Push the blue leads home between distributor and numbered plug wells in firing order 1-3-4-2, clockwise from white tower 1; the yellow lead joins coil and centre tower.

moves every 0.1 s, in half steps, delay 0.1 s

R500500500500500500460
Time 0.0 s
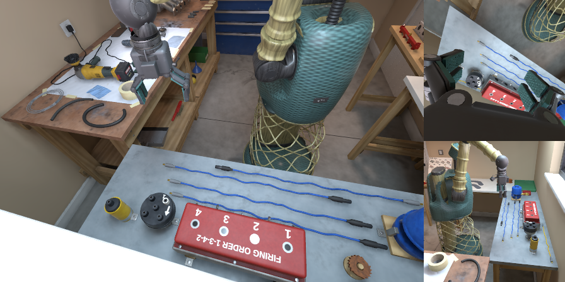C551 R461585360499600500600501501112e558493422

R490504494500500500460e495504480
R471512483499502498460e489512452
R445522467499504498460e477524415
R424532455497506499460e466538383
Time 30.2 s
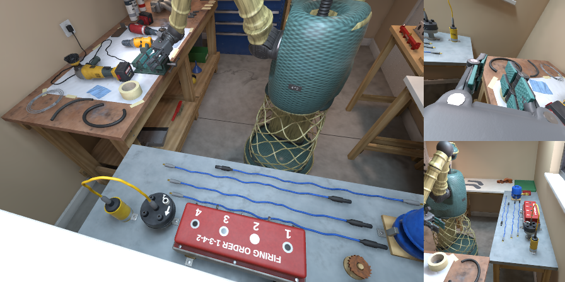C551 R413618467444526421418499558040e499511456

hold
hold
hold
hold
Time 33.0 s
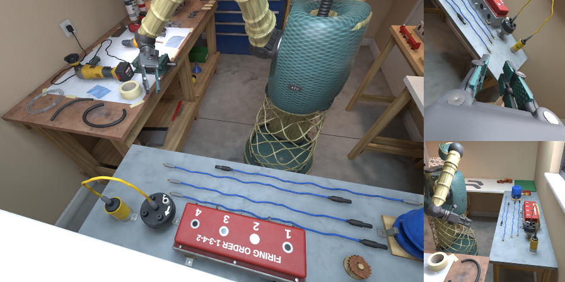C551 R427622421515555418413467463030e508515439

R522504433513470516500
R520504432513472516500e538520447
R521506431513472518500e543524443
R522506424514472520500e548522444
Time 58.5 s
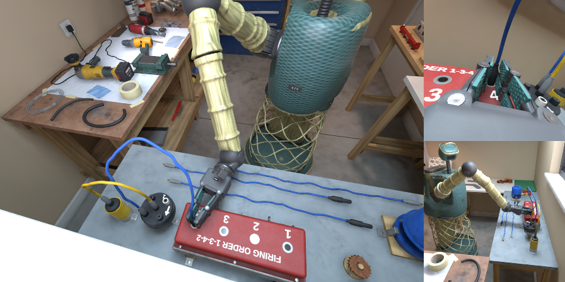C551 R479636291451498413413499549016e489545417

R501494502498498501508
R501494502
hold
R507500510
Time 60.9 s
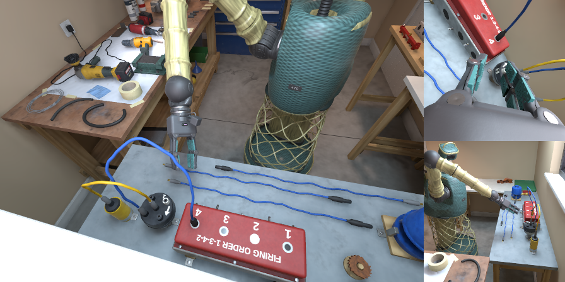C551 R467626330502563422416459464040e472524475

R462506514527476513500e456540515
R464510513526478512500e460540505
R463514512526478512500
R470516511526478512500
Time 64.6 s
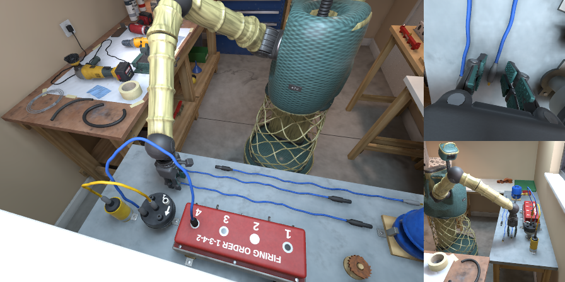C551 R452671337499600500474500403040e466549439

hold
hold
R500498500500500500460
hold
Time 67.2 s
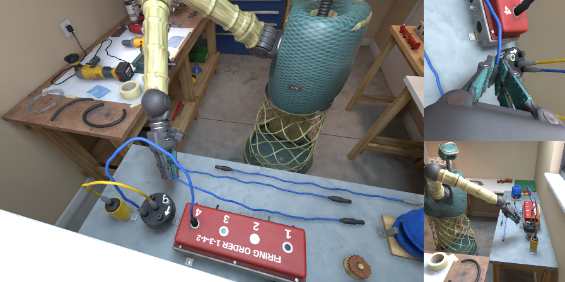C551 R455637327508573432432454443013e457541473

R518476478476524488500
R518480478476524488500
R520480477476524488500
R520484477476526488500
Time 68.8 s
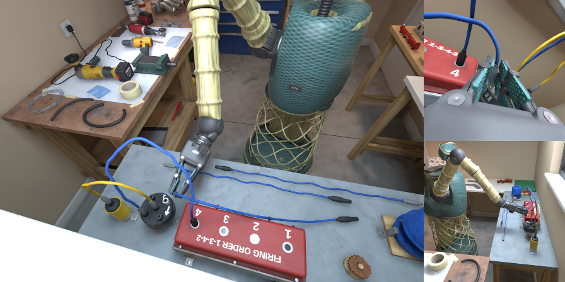C551 R466627307455519413412475540013e495524436

R483500479479528493500
R478500479479530493500
R477502480479530493500
R475502481479530495500
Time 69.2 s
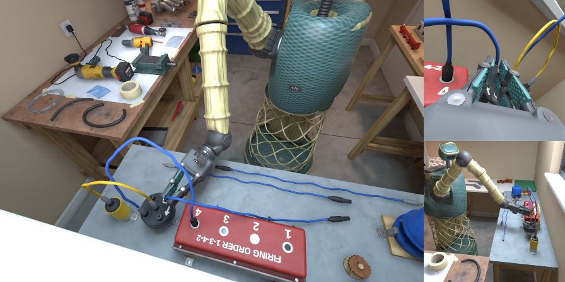C551 R462627303438508422422488561013e500529426

R474502479480528496500
R473502478483524497500e506534459
R472504476490514498500e501528470
R476502479e495518485
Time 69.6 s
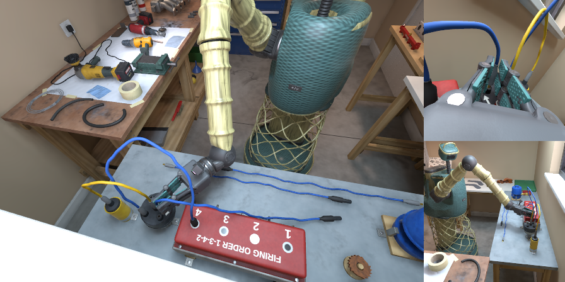C551 R456628298424500435435499576013e501537416

R485502488e495508494
hold
hold
hold
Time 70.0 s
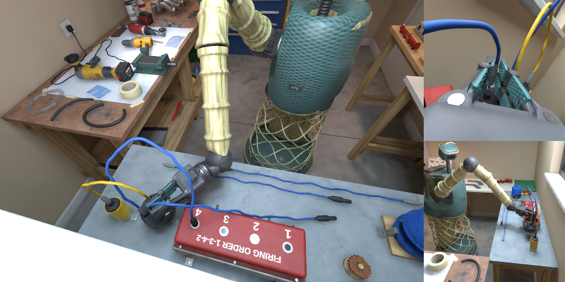C551 R453629296424500435435499576013e500539414

hold
hold
R499508503
R498516505497500499500
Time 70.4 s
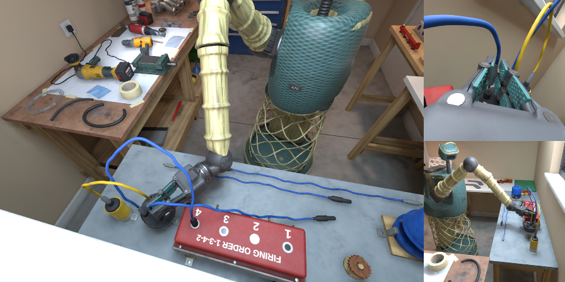C551 R453629296424500435435499576013e500539414

R500516504
R501514502
R502512499
R500512500
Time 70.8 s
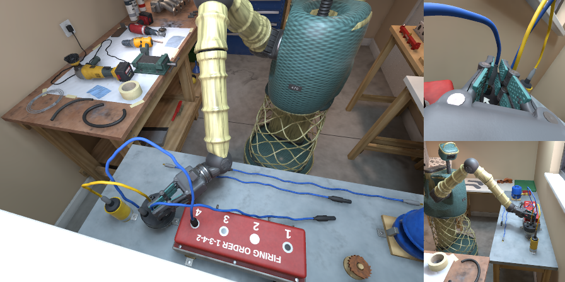C551 R453632296424500435435500576013e499541413

R500518500502500499500
R500524500503500496500
R499530498504500496500
R499534498e500512491
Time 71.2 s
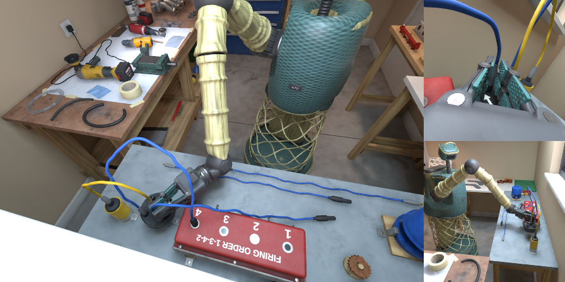C551 R452634296424499435435500576013e498543412

R499530498
R499524498
R500512500503500496500
R500498500502500499500
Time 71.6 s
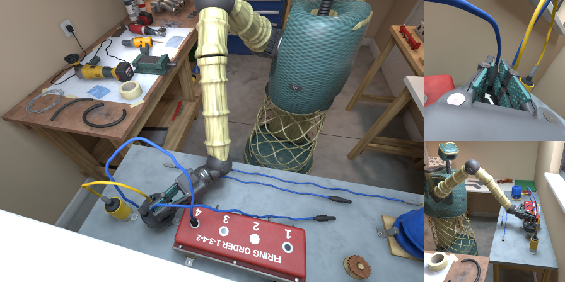C551 R452635296424499435435500576013e498544411

R503496501500500500500
hold
hold
R502496499500500500510
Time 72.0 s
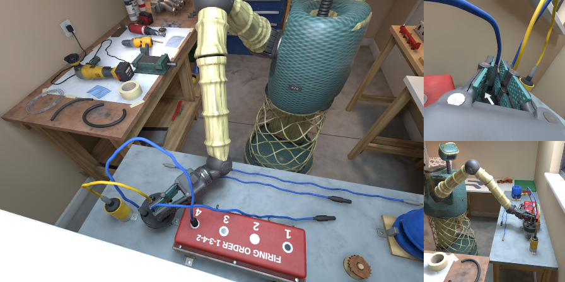C551 R452635296424499435435500576013e498544411

R502496499500500500507
hold
hold
R502502504
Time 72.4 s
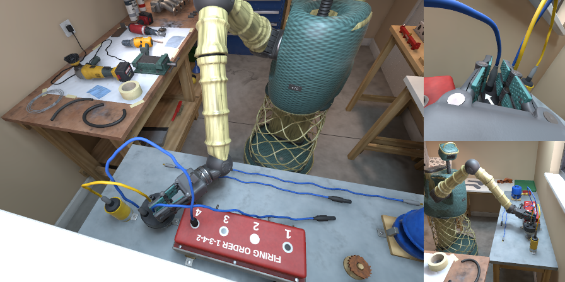C551 R453635296424499435435500576020e498543411

R518498518
R539494532e515476512
R561484550503502492500e524456526
R576474562506506486500e526440543
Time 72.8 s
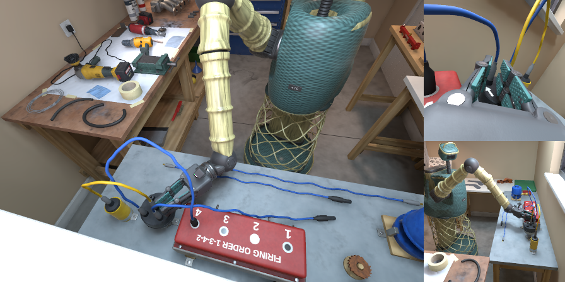C551 R458634301424500435435500576020e500541413

R583466568508508480500e527432554
R584468565508508476500e526434556
R589470556509510473500e529440553
R595474546511512472520
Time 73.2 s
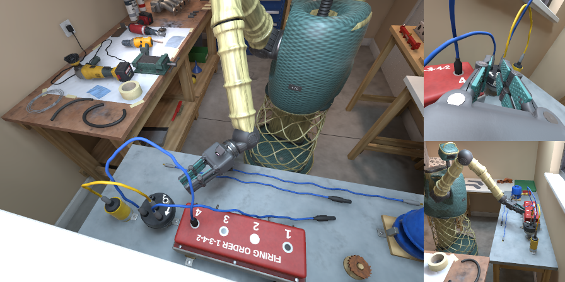C551 R476628315422515440440506580020e505527423

R599480528512512471500
R602488511512512467500
R603496495512514465500
R604500484512514465500
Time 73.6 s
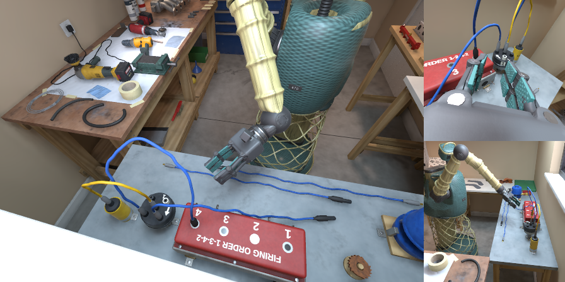C551 R498624321423538449449512585040e511519431

R607504477514514466500
R608506475514512466500
R610504474513512464500
R608504475512512465500
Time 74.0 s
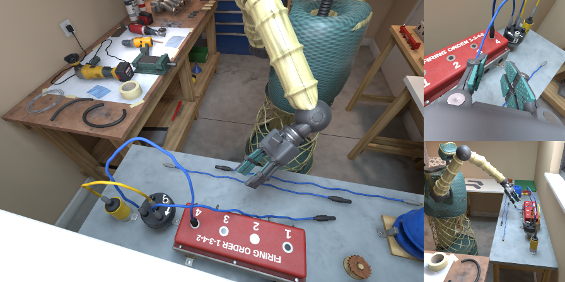C551 R521625316431561461461515591040e514520426

R608504475512512465500
R610504474513514464500
R610504474513514464500
R608506475512512465500
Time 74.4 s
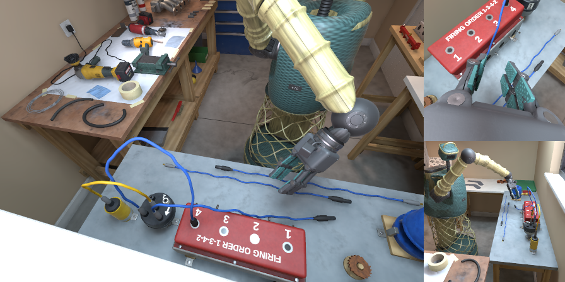C551 R544626311446580474475514596040e516526418

R607508477512512465500
R603510477512512465500
R596522477512512465500
R585536477512512465500
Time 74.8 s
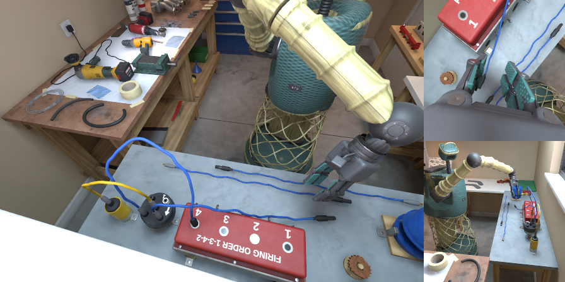C551 R567628306466593486487511599040e519535408

R574556478511512468500
R565574478510512470500
R553592480509510473500
R539600485508508476500
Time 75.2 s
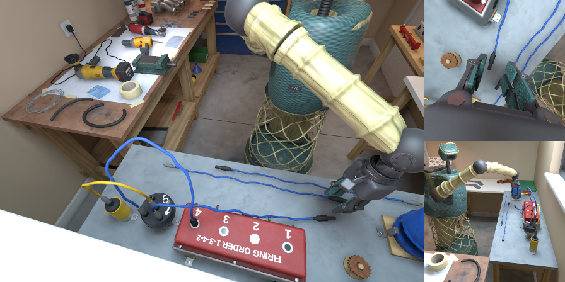C551 R583642301487599496498504600040e520548397

R526586489506506481500
R514562493502504486500
R507532496500504491500
R502510499501502497500
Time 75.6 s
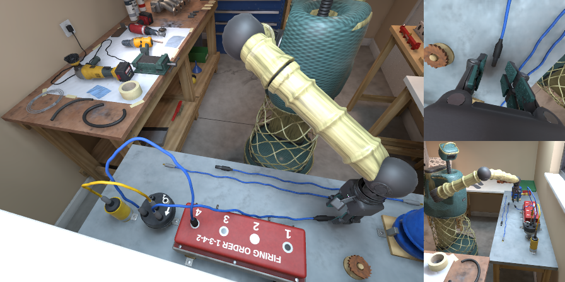C551 R588658299499600500502500600040e517562389

hold
hold
R487508500498498501500
R473520500
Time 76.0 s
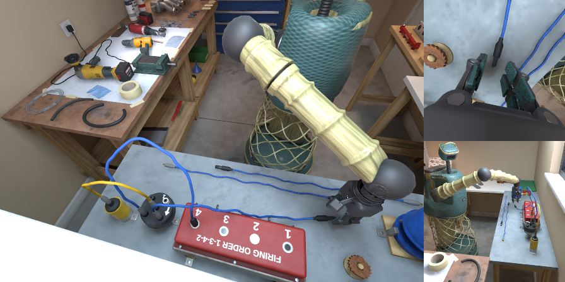C551 R588659299499600500502500600040e517563389

R460532500499496498500
R452542502499494498500
R461544502500496500500
R476540501
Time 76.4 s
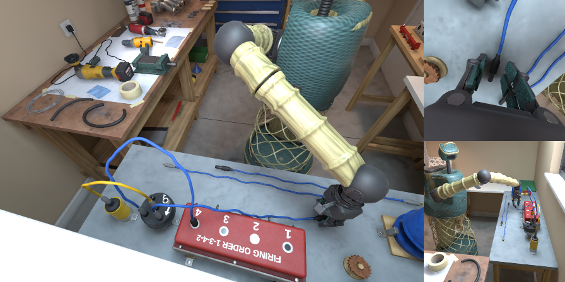C551 R579666299500600499499501600040e511566390

R491530500500498500500
R498520501
R498510501
hold
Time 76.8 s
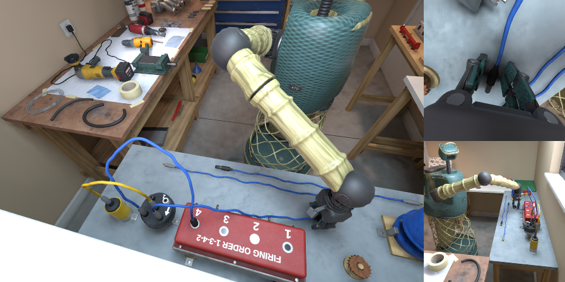C551 R577672299500600499498501600040e509569389

hold
R502498499500500500460
hold
hold
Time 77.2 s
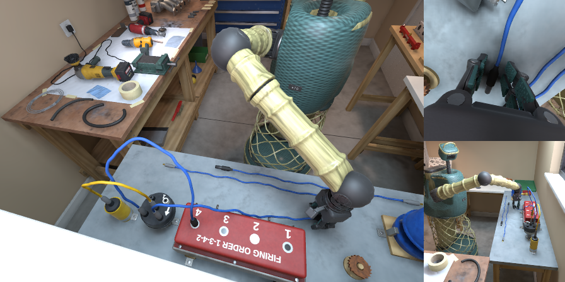C551 R577672299500600499498501600032e509570389

hold
hold
hold
hold
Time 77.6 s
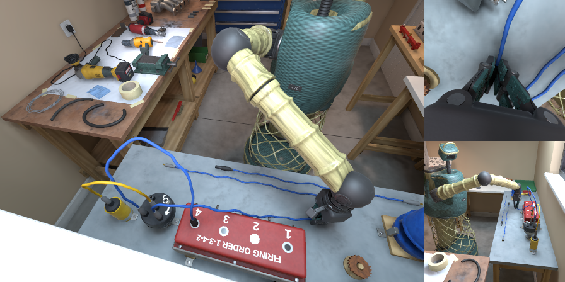C551 R577672299500600499498501600011e509570389

R501476502499500503500
R498450501497498504500
R495422498494494510500
R488404495491490518500
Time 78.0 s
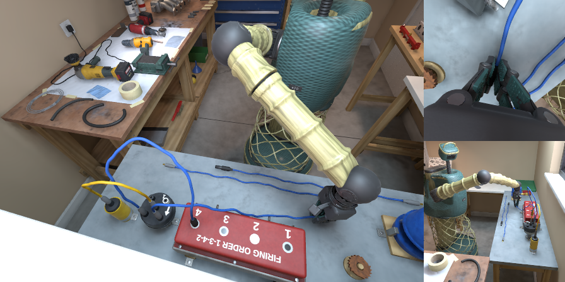C551 R577665299498600498497502600011e509566390

R485392492488486524500
R482392491486484525500
R481394489486484525500
R481394489486486525500
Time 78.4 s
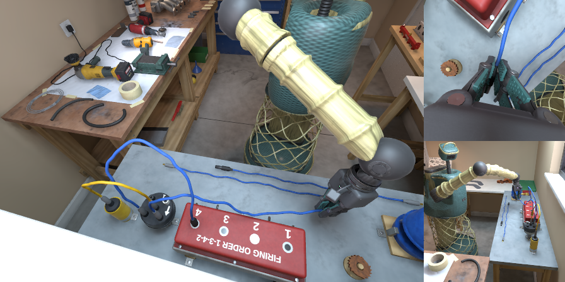C551 R573642298482597487485510598011e515551397

R480394488484484526500
R476394488484484526500
R468398485486486525500
R461402484486486525500
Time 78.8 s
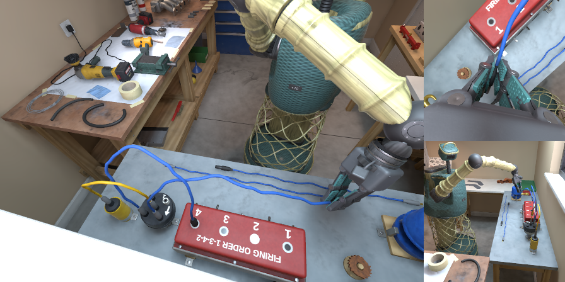C551 R567616294464589472470518594011e522534407

R455404482486484525500
R450406480486484525500
R442408478485486523500
R436412476485486523500
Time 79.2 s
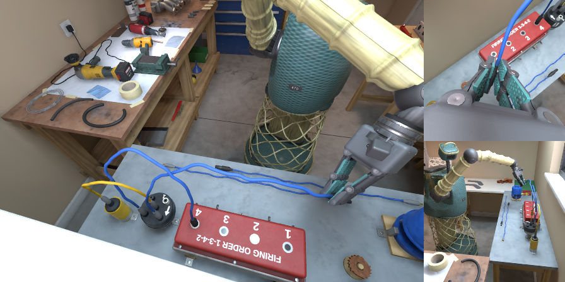C551 R558598291454579460457520588011e523527414

R434416475485486523500
R432422476487486522500
R427424474486488521500
R424428473488488520500
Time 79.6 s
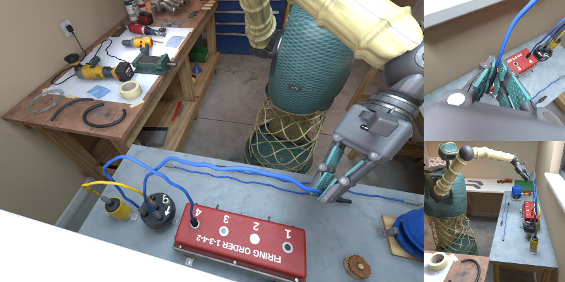C551 R543580285447566447445520581011e521522421

R422430474488488520500
R419430473488488520500
R421432472488488520500
R419434473488488520500
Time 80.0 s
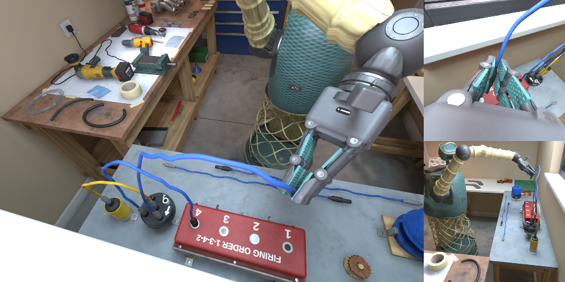C551 R525565280443553437435518574011e515520427

R419436472487486522500
R419442472485486523500
R423478476485486523500
R432520480487486522500
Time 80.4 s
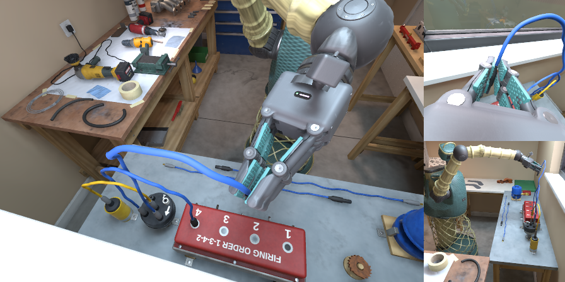C551 R507552274443537427426514565011e509520431

R456566488489488519500
R479596497491492513500
R493606504492494511500e482520487
R497606504494494510500
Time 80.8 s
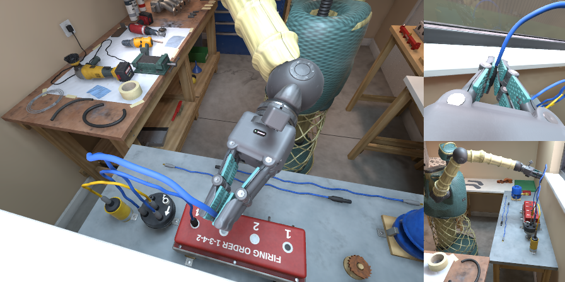C551 R499567272445524420419508558011e502523431

R497608504496494509500
R495608503496494509500
R495608503496494509500
R496606506494494510500e475546468
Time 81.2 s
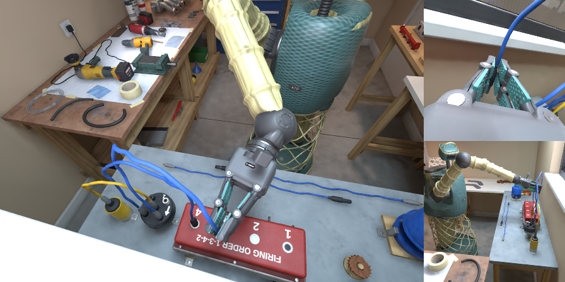C551 R498591272447517417416505554011e497530426

R500602513494494510500
R503596523496494509500
R505584538496496506500
R509570549496496506500e480522496
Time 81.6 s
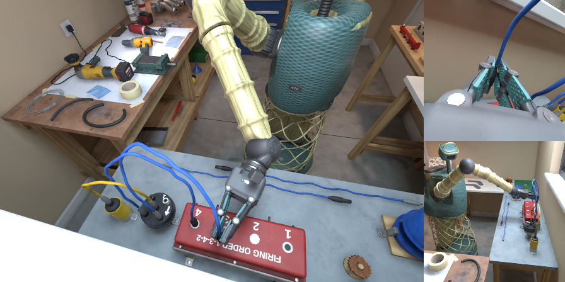C551 R498612276450510414414501550011e491540420

R512550546e488510499
R511534535499500503500e493506499
R505516518
hold
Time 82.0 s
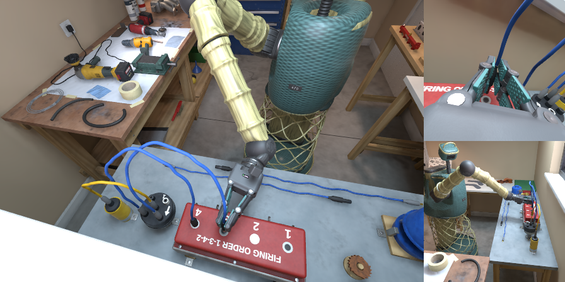C551 R500623285451507413413499549011e487544420

R500498500500500500500
R502498499
hold
hold
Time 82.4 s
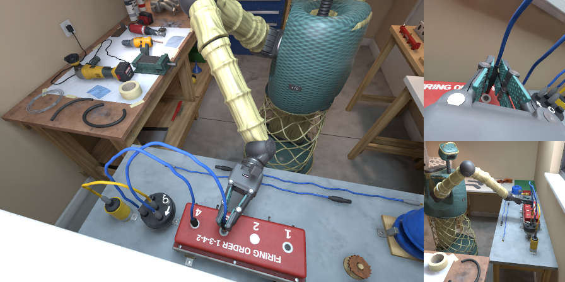C551 R500623285451507413413499549013e487544420

R498516501498500501500
R496532502
R496532500498500501500
R497518499
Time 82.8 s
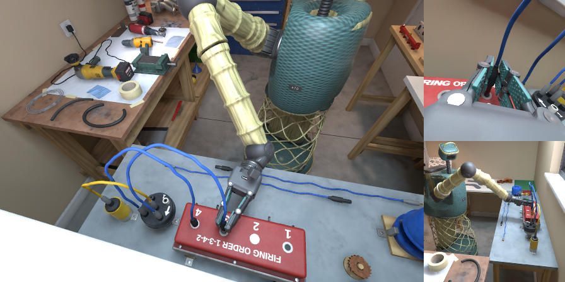C551 R499627285451506413413499549015e486546418

R501510502
R501512502
R500520500
R502526499
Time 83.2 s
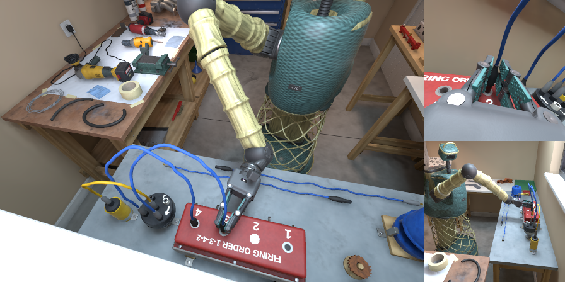C551 R499630285451506413413499549016e485548417

R502528499502500499500e503512487
R501534497e503514487
R499534498504500498500e500512491
R498542496506498495500
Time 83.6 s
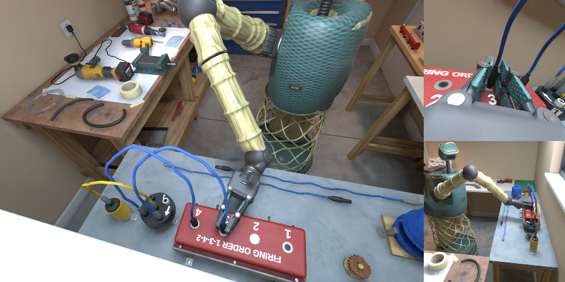C551 R499634286451505413413499549016e486551415

R498536496
R501522497504500498500
R502510499502500499500
R502498499500500500500
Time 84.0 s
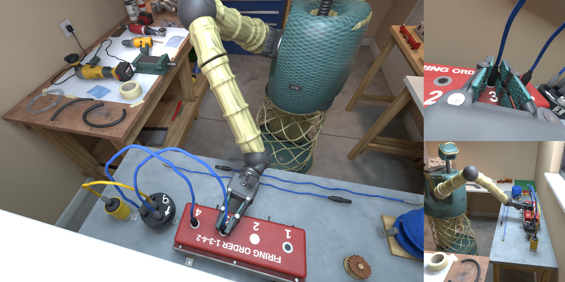C551 R499636285451506413413499549016e485552414

R503494501
hold
hold
R502494499498500501510
R502494499498500501508
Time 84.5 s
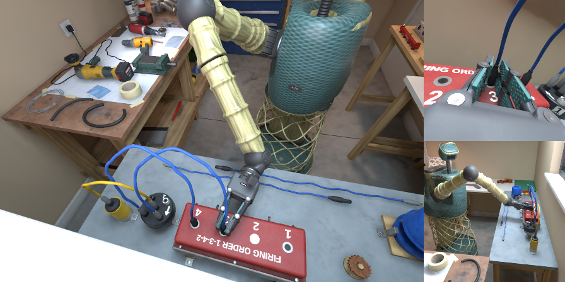C551 R499636285451506413413499549016e485552415

hold
R501502502
R506500513
R517496529
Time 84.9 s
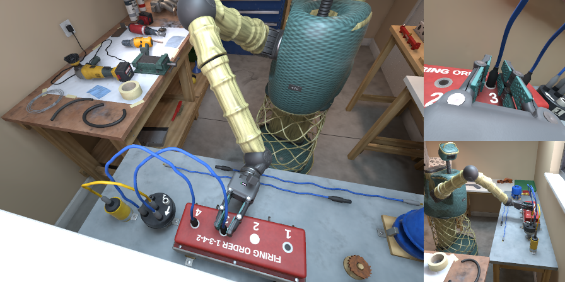C551 R499635285451505413413499549024e485552414

R523488551503494501500e498468528
R523482567509486504500e488452553
R514474573515480508500e478444576
R507472572520474508500e474442591
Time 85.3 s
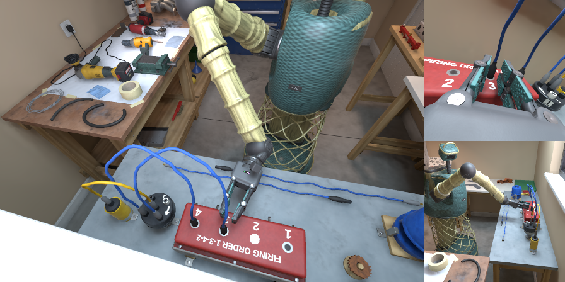C551 R504633295455507411411497545024e484545421

R501474569521470510500e470444600
R496476567521470510500e468450606
R485480564521470512516e468460606
R477484556521470512500e467470604
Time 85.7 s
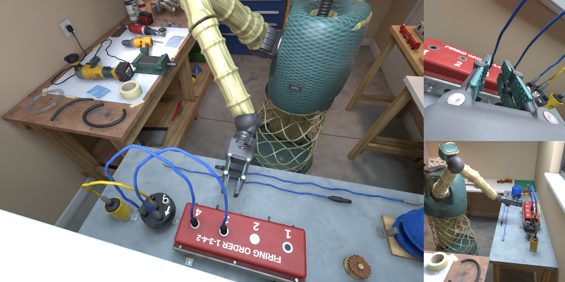C551 R504627310473518405404485525024e478534441

R471490546521470512500e467480595
R470496538521470512500e471488584
R467498532522470513500
R463498530521470514500
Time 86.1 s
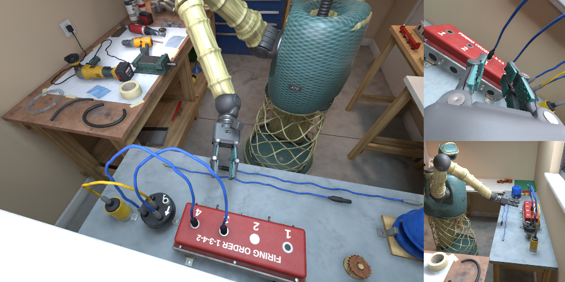C551 R498625322494533406404473497040e470529465

R459498530521472514500
R454502530521472514500
R454502528521472514500
R450504530522474516500
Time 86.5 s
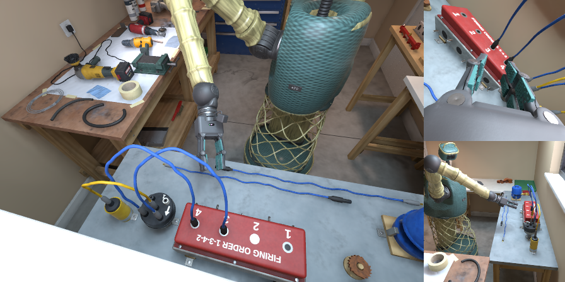C551 R488625328509547412411465472040e464531479

R448504531523474515500
R448502531523474515500
R446502530522474518500
R444504531522476518500e489508519
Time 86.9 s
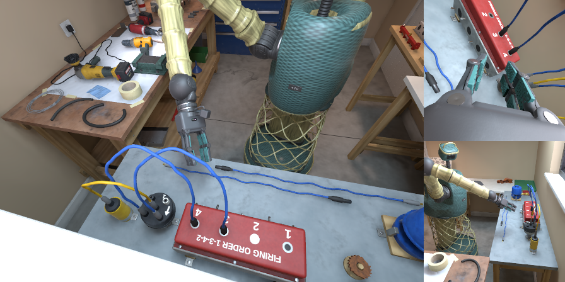C551 R477626335519563424423462449040e460533486

R443504533522478518500e493506513
R441504534523478520500e500500504
R441504534525478519500e504496496
R440504532525480519500e508492489
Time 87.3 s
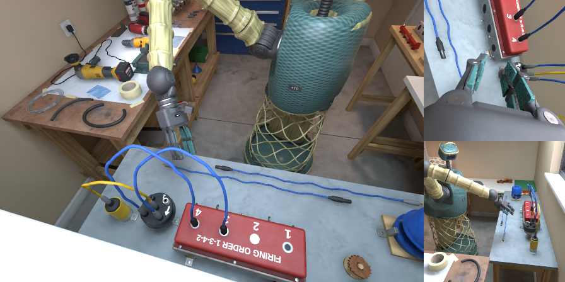C551 R464627343521577440439462430040e459535488

R440508532526480521500e511488481
R442514531528482520500e515488472
R447520529530484519500e517488462
R451526527530484521500e520488456
